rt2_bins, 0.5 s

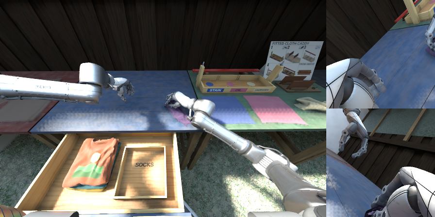R 642 -30 838, 40 54 -74, 51 54 67, 5, tips 16 36 136, 26 56 136, 8 59 137, -11 52 131. L 623 201 908, 10 -4 -99, -93 36 -10, 35, tips 14 -25 135, 25 -76 136, 6 -76 135, -12 -77 132. Base. Head 0 45. Camera 136 1 1301, 70 0 -71, 0 -100 0

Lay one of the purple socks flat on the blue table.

0 123 125 130 128 128 110 255 128 128 128 128 128 128 128 128 128 128 128 128 128 128 128 128 128 128 168 128 128 128 128 128 128 128 128 128 128 128 128 128 128 128 128 128
